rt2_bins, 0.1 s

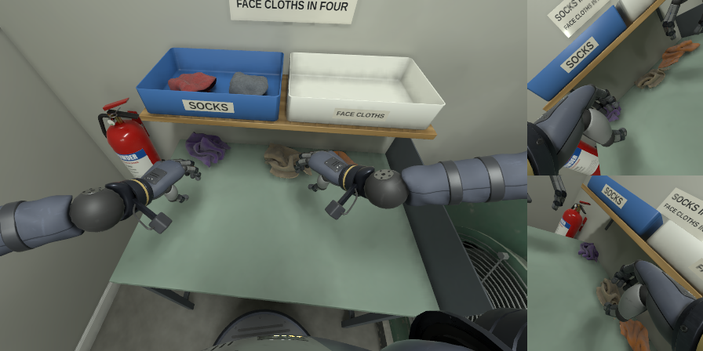R 475 -158 1019, 35 19 -92, 80 45 39, 41, tips 15 20 124, 21 76 125, 4 76 125, -12 74 122, -28 76 109. L 469 154 1027, 32 -19 -93, -81 46 -37, 44, tips 15 -17 124, 21 -76 125, 4 -76 125, -12 -77 122, -28 -79 109. Base. Head -6 52. Camera 126 -6 1486, 62 -6 -78, -10 -100 0

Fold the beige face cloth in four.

0 132 119 118 131 123 126 168 128 133 127 128 127 127 128 128 127 128 128 128 128 128 128 128 128 128 128 128 128 139 128 128 128 128 128 128 128 128 128 128 128 128 128 128 128 128 128 128 128 128
